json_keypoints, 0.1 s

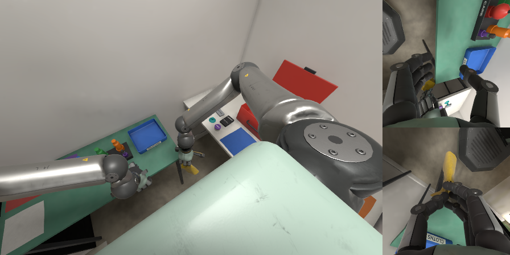R 384 -188 46, 0 1 -100, -70 71 0, 0, tips 0 -3 142, 23 2 144, 0 13 148, -23 1 144. L 407 52 148, 42 -9 -90, 91 4 42, 56, tips 0 37 145, 23 -36 147, 0 -36 146, -23 -36 146. Base. Camera 116 -41 807, 48 -32 -82, -55 -83 0
{"right": {"points": [383.2, -188.6, 165.8, 390.8, -195.0, 45.8, 376.7, -180.8, 45.8], "thumb": [0.0, -3.4, 142.5], "index": [23.0, 2.5, 144.0], "middle": [0.0, 12.7, 147.7], "ring": [-23.0, 1.0, 144.1]}, "left": {"points": [356.6, 63.3, 256.3, 441.2, 53.7, 163.7, 372.5, 50.6, 132.2], "thumb": [0.0, 37.3, 145.0], "index": [23.0, -35.5, 146.7], "middle": [0.0, -36.0, 146.3], "ring": [-23.0, -35.7, 146.4]}, "base": [0.0, 0.0, 0.000]}

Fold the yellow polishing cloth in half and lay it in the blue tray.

{"right": {"points": [387.0, -188.6, 165.0, 395.0, -194.7, 45.0, 379.8, -180.9, 45.0], "thumb": [0.0, 3.2, 139.1], "index": [23.0, 2.8, 144.1], "middle": [0.0, 2.3, 144.1], "ring": [-23.0, 1.7, 144.1]}, "left": {"points": [356.5, 63.4, 256.2, 441.3, 53.8, 163.8, 372.4, 50.7, 132.0], "thumb": [0.0, 37.0, 145.0], "index": [23.0, -35.1, 146.7], "middle": [0.0, -35.6, 146.3], "ring": [-23.0, -35.4, 146.5]}, "base": [-0.2, 0.0, 0.000]}
